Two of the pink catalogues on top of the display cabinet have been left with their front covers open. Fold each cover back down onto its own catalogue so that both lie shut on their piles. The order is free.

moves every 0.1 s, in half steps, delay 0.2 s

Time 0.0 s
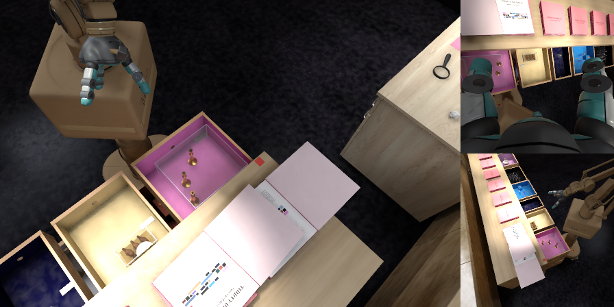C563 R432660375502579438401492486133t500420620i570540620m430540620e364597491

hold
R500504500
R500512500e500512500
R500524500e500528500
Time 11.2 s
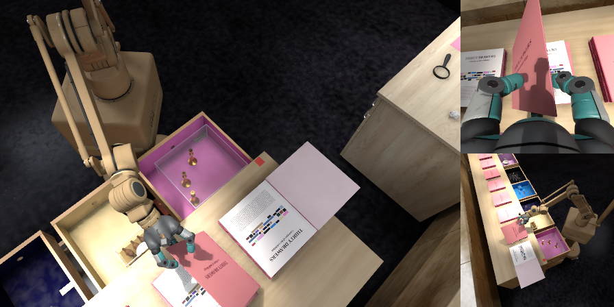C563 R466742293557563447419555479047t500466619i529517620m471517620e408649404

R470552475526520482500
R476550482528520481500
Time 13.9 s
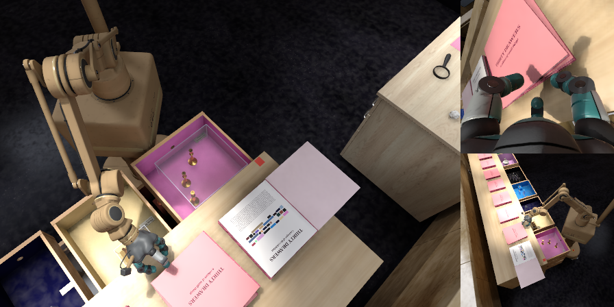C563 R453768301560566456434573520047t500466619i529517620m471517619e405660392

R574478589461456534500
R580482592460456536500
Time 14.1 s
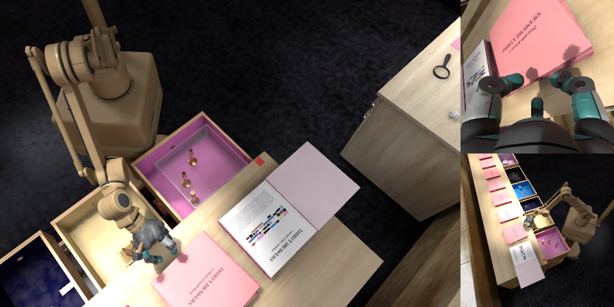C563 R458766307559568456426567505047t500466619i529517620m471517619e408655397

R586486592460456536500
R590488595461456534500
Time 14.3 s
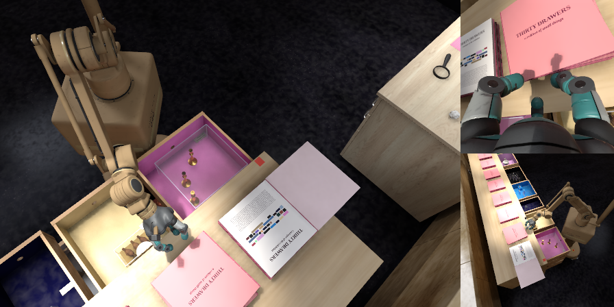C563 R468764319557569455418553479047t500466619i529517620m471517619e412652403

R592490595461456534500
R594494595461458534500
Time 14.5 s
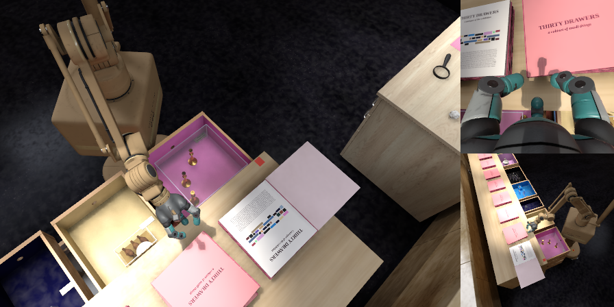C563 R475763326555569454417542463047t500466619i529517620m471517619e417649408

R596496595461458532500
R598496595463458533500
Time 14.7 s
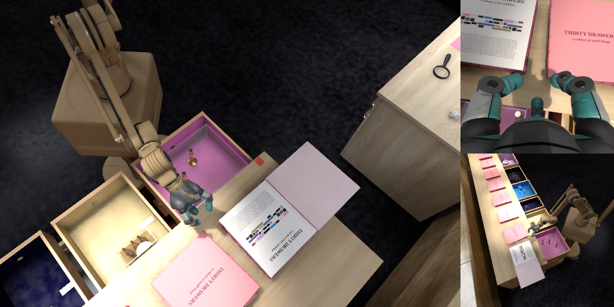C563 R487762338553570452421520442047t500466619i529517620m471517619e422648414

R598498593463460533500
R600498594465460531500
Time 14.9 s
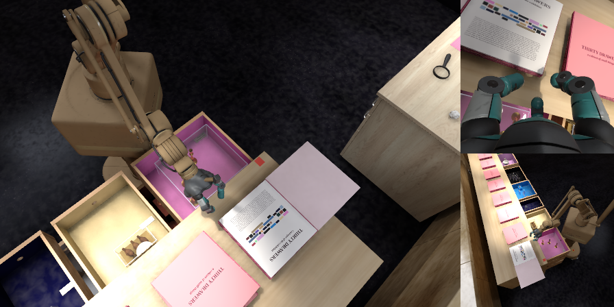C563 R494762346552569450427507432047t500466619i529517620m471517619e427647419

R600500592465460531500
R600502592465460531500
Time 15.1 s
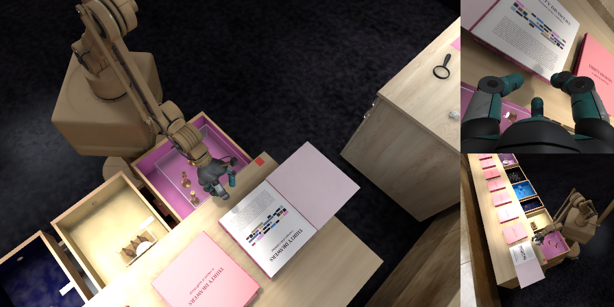C563 R504761355551569448437489423047t500466619i529517620m471517619e433648424

R598504591463460531500
R600506592463460533500
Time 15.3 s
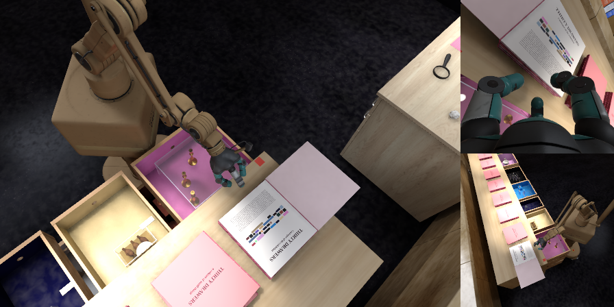C563 R517762367551568447455468417047t500466619i529517620m471517619e438649429

R602508590463460533500
R602510588463458533500
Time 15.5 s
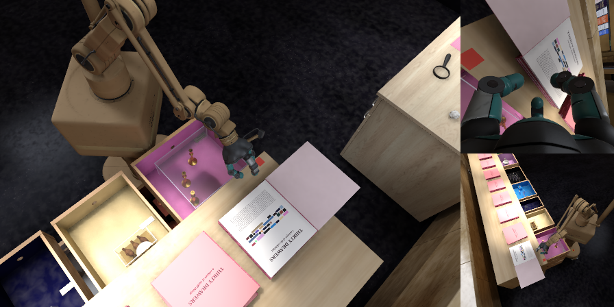C563 R525762374551567445468456416047t500466619i529517620m471517619e444651433

R602512586463458533500
R597514581463458533500
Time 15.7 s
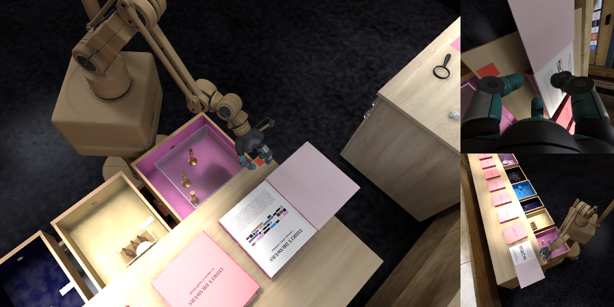C563 R536763383551565444486442420047t500466619i529517620m471517619e449654438

R590514573465460531500
R569512555472470523500
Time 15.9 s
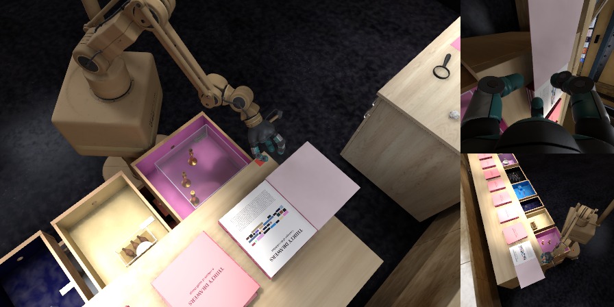C563 R549765394552564442510429430047t500466619i529517620m471517619e455658442

R547508537480480516500
R522504518489488509500
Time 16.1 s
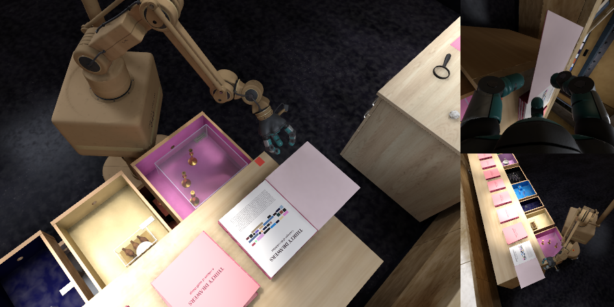C563 R555766399552563442522424438047t500466619i529517620m471517619e459662446

R507502507
hold
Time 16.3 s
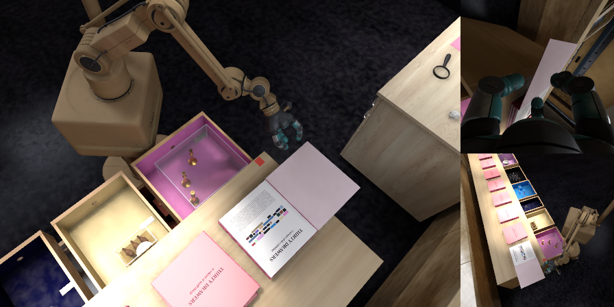C563 R560767402552562441530422445047t500466619i529517620m471517619e460663447

hold
hold
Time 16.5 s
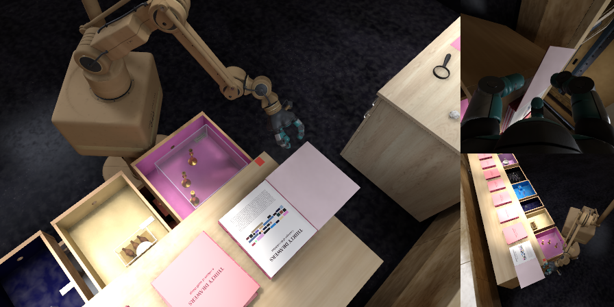C563 R560767403553562441531422446047t500466619i529517620m471517619e460664447

R511516491
R522532482
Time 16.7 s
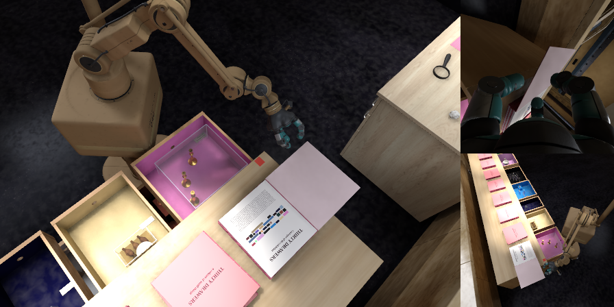C563 R560767403553562441531422446047t500466619i529517620m471517619e460664447

R531534473
R531520469
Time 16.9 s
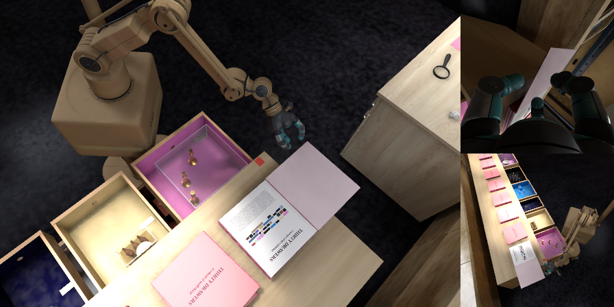C563 R562770401553561441531422446047t500466619i529517620m471517619e463667446

R529508467
R527502468
